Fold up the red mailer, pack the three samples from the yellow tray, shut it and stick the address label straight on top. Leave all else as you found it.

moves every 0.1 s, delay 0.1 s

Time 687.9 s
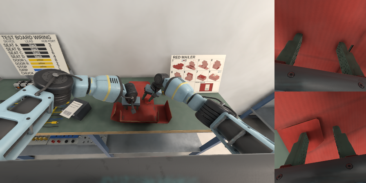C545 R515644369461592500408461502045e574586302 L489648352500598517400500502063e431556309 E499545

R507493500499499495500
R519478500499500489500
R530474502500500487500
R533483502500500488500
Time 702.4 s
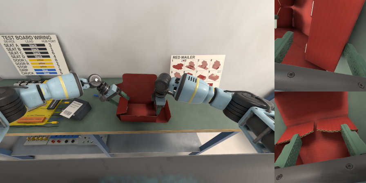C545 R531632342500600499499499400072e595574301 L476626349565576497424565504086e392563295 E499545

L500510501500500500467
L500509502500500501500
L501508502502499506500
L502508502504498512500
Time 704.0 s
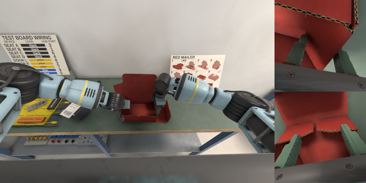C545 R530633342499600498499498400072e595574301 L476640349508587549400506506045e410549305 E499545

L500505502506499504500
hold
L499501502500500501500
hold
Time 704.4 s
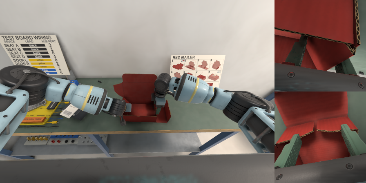C545 R530632342499600498499498400072e595574301 L476641349503583556400500505046e413551306 E499545

L499501502500500500463
L498502502
L497503502
L500504502
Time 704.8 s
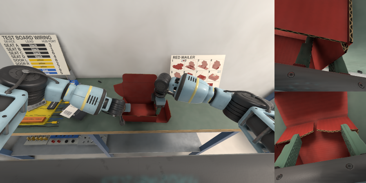C545 R531633342500600498499498400072e595574301 L475641349502582556400500504023e413551306 E499545

L501506501
L501507502
L500508502
L499508502
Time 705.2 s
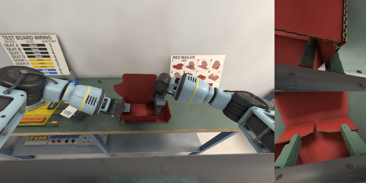C545 R531633343500600498499498400072e595574301 L474641350503582557400500505016e412551306 E499545

L498509502
L498511502
L499513502
L499514502
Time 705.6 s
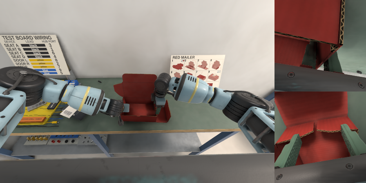C545 R530633343499600498499498400072e595574301 L473642350503582557400500505013e411552306 E499545

L500515501498501501495
L500514501
L500514501498500500505
L500514501
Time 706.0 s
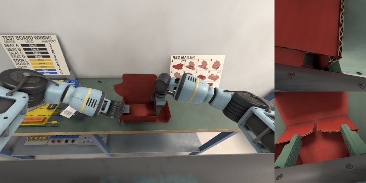C545 R530633343499600498499498400072e595574301 L473644350503582557400500504011e412554306 E499545

L500515501
L501516501
L501518501
L501519501
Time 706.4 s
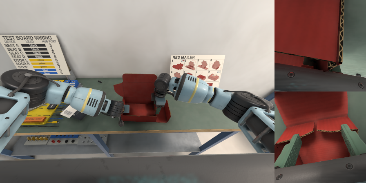C545 R531633343499600498499498400072e595574302 L473646350502583556400500504011e412554306 E499545

L501520501
L501520502
R500502503500500500500 L500501503500500500500
L501500503502501500500
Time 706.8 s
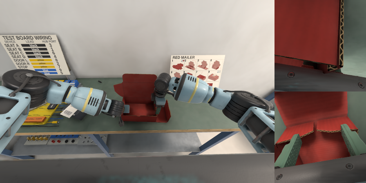C545 R531633343499600498499498400072e595574302 L473647350502584554400500503010e413554307 E499545

L502500504504501500508
hold
hold
hold
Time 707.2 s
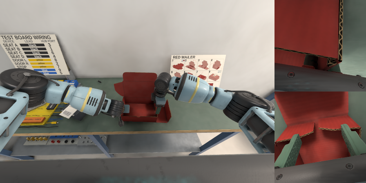C545 R530632342499600499500499400072e595573300 L473645349502584555400499504009e412554305 E499545

L501504500501501500500
L501506500502501499500
L501507499
L500509499
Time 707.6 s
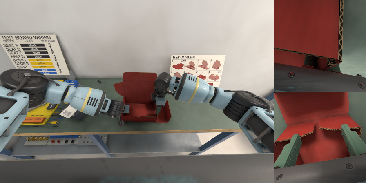C545 R530632343499600499500499400072e595573301 L473645349502583555400500504009e412554305 E499545

L500511498
L500513498502502500500
L500515498
L500517497
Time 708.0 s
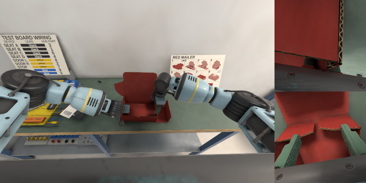C545 R530632343499600499499499400072e595573301 L473646350502583556400500505010e412554305 E499545

L500518497
L500518497502502499500
R500504500499500500500 L500519497
L500520497
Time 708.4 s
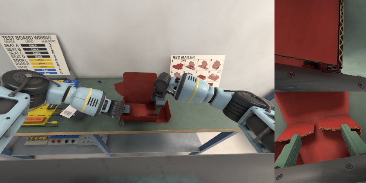C545 R530632343499600499499499400072e595573301 L473647350503584555400500505010e412555306 E499545

hold
R500501502 L500501502500500500500
hold
hold
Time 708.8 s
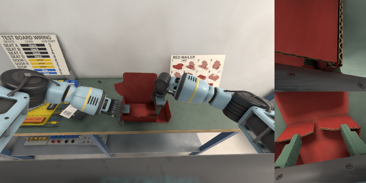C545 R530632342499600498499498400072e595573300 L473646349503585553400500504010e412554305 E499545

L500502501
hold
hold
hold
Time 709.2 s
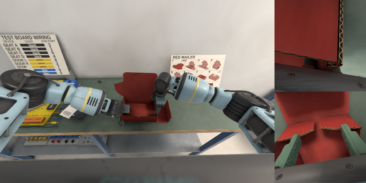C545 R530632343499600499499499400072e595573300 L473646349503584554400500505010e412554305 E499545

hold
R502490498500504500536 L501505500
R504480497500508500500 L501507501500501500500
R506483497500513500500 L501510501499501500500
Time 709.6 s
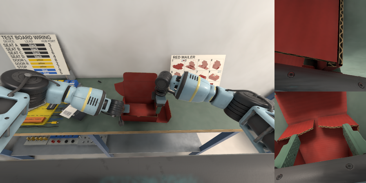C545 R531628342499600499495499400085e596573301 L474646350503584554400500505010e412554305 E499545

R507493497500517500500 L501512501499501500500
R508497497499518500500
R509497497499518500500 L501511501
R508497496500518499500
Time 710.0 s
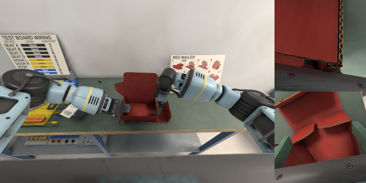C545 R534624341499600499471499404108e599571300 L474647350503585553400500506010e413554306 E499545

R509497496500518499500
R508496497500518500500
R508496498500519500500
R507498500499519500500e506497497
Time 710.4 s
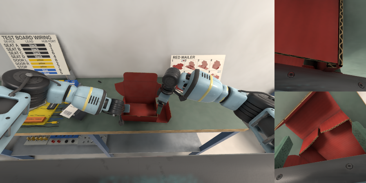C545 R538622339500600500445500416108e603571298 L474647350503585552400500506010e413554306 E499545

R505500502499518501500
R502500505499518502500
R501502506499518502500
R501502507499518501500
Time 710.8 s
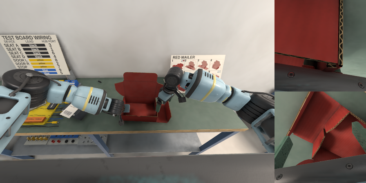C545 R540622340498600500424498435108e605571297 L474647350503585552400500506010e413554306 E499545

R501502507499518501500
R501503507499518502500
R501503507499518502500
R501502507499518502500
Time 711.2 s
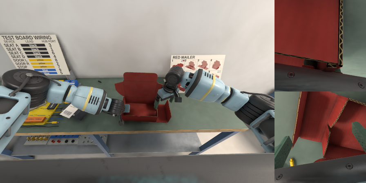C545 R540622342496600499409496459108e604573296 L474647350503585552400500506010e413554306 E499545

R501502508499518502500
R501503508499518502500
R500503507499518502500
R500506507499518501500
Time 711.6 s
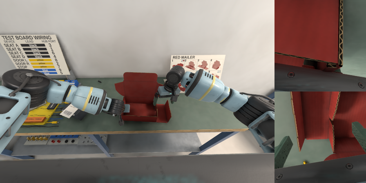C545 R540623345493600500401493486108e604574296 L474647350503585552400500506010e413554306 E499545

R500513507499517501500
R499529505500511501500e498510497
R499544503e497515495
R499545501500501500500
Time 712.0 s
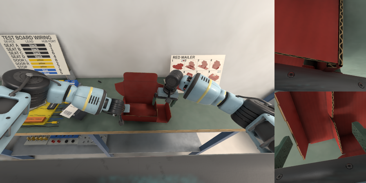C545 R540632347492600501401492506108e603577295 L474647350503585552400500506010e413554306 E499545

R500537501
R500521501
R500507501
hold
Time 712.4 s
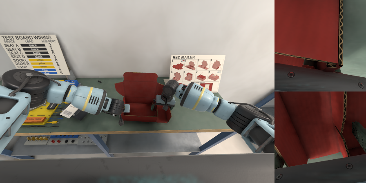C545 R540645346492600501401491507108e601584294 L474647350503585552400500506010e413554306 E499545

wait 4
R500500501
hold
hold
hold
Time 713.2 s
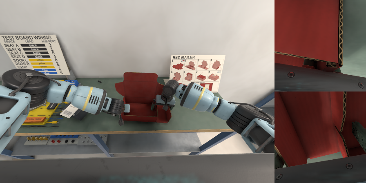C545 R540645346492600501401491507108e601584294 L474647350503586552400500506010e413554306 E499545

R498508500
R496514499
R494512500
R492504502
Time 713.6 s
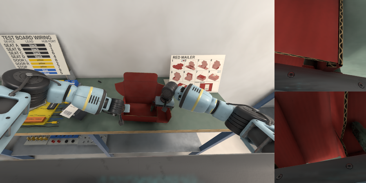C545 R539648346492600501401492507109e600585293 L474647350503586552400500506010e413554306 E499545

R492502501
R494500501
R496494501500500503500
R495487501500500504500
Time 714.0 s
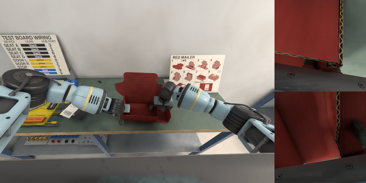C545 R537647346493600501400493507109e598585294 L474647350503586552400500506010e413554306 E499545

R493481501500500505500
R491479502500500505500
R491482502501500508500
R492487501501499511500
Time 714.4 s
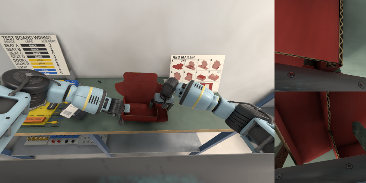C545 R536641346488599501401488507110e600583294 L474647350503586552400500506010e413554306 E499545

R494490501500499512500
R493490501500500513500
R493490501501500513500
R493490501501500513500e511500493
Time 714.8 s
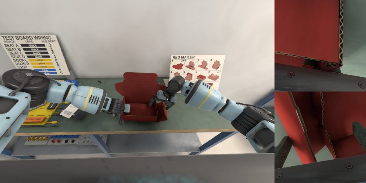C545 R535635346471596502405471507110e604583291 L474647350503586552400500506010e413554306 E499545

R492491501501500513500
R490491501501499513500
R489491501501499513500
R489492501501500514500
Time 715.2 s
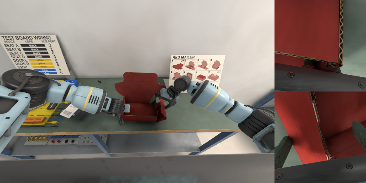C545 R533630346456590503410456506110e609583288 L474647350503586552400500506010e412554306 E499545

R489493502500500514500
R487493502500500515500
R487495501501499514500
R489498501501499512500
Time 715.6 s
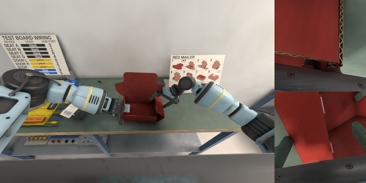C545 R531625347442581504419441506108e611585285 L474647350503586552400500506010e413554306 E499545

R491501501
R493504501500500505500
hold
hold
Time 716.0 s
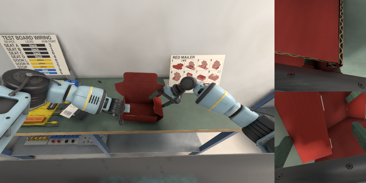C545 R530623347436577504423436505108e612586284 L474647350503586552400500506010e413554306 E499545

R495507501501500503460
R495509501501500503460
R495512501500500503460
R495513501500500502460
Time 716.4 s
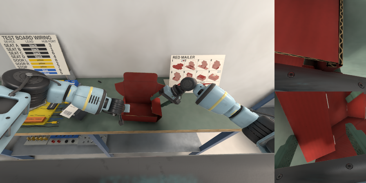C545 R529624347436577505424436505080e612587284 L474647350503586551400500506010e413554306 E499545

R496514501500500502472
R497514501500500500500
R498514501502501494500
R497510501504503488500
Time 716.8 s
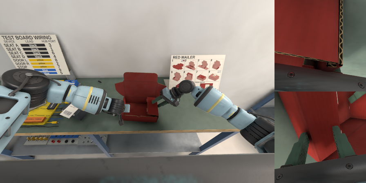C545 R529629346437577505423436505045e611588283 L474647350503586551400500506010e413554306 E499545

R496507501504504485500
R496507501505504484500
R498509501507504484500
R499510501509504484500
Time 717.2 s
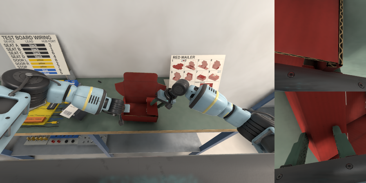C545 R528632347456589515411455506045e609586286 L474647350503586552400500506010e413554306 E499545

R499509501511504485500
R499509501511504486500
R499510501511504486500e491501506
R500511501512503486500
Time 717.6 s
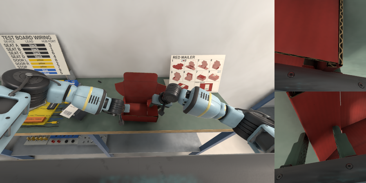C545 R527635347479592532403475506045e606587289 L474647350503586552400500506010e413554306 E499545

R500511501513502487500
R500512500513502488500
R500511500512502489500
R501509501509501491500
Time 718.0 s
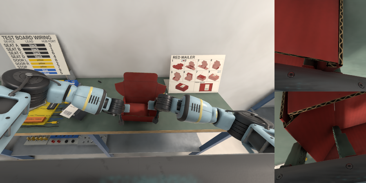C545 R527639347498586550400494506045e601589290 L474647350503586552400500506010e413554306 E499545

R501505501505500495500
hold
hold
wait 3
R501503501
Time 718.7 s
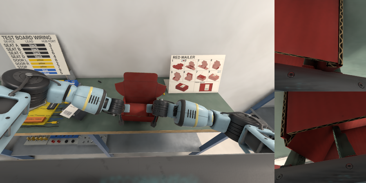C545 R528641346503583556400500506045e599591290 L474647350503586552400500506010e413554306 E499545

hold
hold
hold
R501502501500500500464
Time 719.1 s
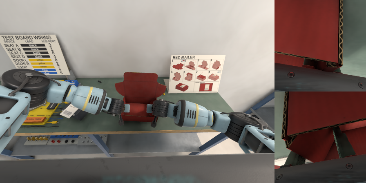C545 R528641346503583556400500506045e599591290 L474647350503586552400500506010e413554306 E499545

R503503501
R504503501
R501504501
R499505501
